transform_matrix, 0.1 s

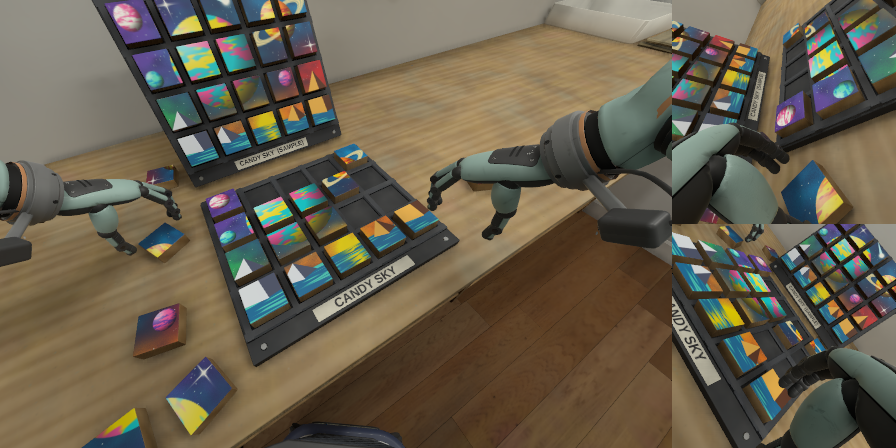R 471 -134 85, 0 0 -100, 64 76 0, 61, tips 13 2 105, 18 76 105, 3 76 106. L 455 307 43, 0 0 -100, -90 43 0, 61, tips 13 -2 104, 18 -76 105, 3 -76 105. Base. Head 4 32. Camera 256 7 334, 61 6 -79, 7 -100 -3
right matrix: -0.764 0.645 0.003 0.471 0.645 0.765 -0.003 -0.134 -0.004 -0.001 -1.000 0.085; gripper: 0.061; thumb: 0.013 0.002 0.105; index: 0.018 0.076 0.105; middle: 0.003 0.076 0.106
left matrix: -0.432 -0.902 0.000 0.455 -0.902 0.432 -0.002 0.307 0.002 -0.001 -1.000 0.043; gripper: 0.061; thumb: 0.013 -0.002 0.104; index: 0.018 -0.076 0.105; middle: 0.003 -0.076 0.105
base: 0.000 0.000 0.000
head: 0.076 0.566

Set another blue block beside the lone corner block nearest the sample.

right matrix: -0.765 0.645 0.003 0.471 0.645 0.765 -0.004 -0.134 -0.005 -0.001 -1.000 0.085; gripper: 0.062
left matrix: -0.433 -0.902 0.000 0.455 -0.902 0.433 -0.003 0.307 0.003 -0.001 -1.000 0.038; gripper: 0.062; thumb: 0.013 -0.003 0.104; index: 0.018 -0.077 0.105
head: 0.074 0.564
